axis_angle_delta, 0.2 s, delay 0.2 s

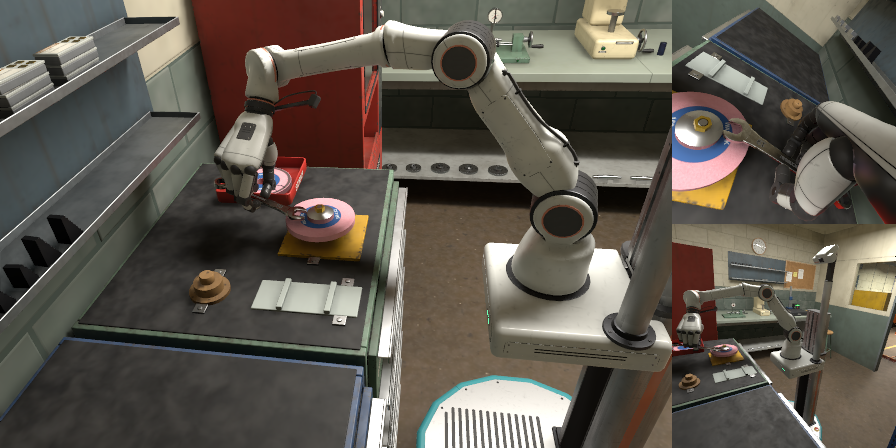R 688 -1 68, 1 0 -100, 23 97 0, 2, tips 25 52 153, 25 89 156, 9 61 103, -14 57 91, -30 54 77. Base. Camera 336 896 667, 17 -80 -57, -98 -17 -5

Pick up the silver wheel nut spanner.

position: -0.3 0.1 -0.3; rotation: 0.32 0.70 0.64 2.6; gripper: 0.0; thumb: 0.0 0.3 -0.1; index: 0.1 -0.3 -0.2; middle: 0.0 0.0 0.0; ring: 0.0 0.0 0.1; little: 0.1 0.0 0.0
base: 0.0 0.0 0.0
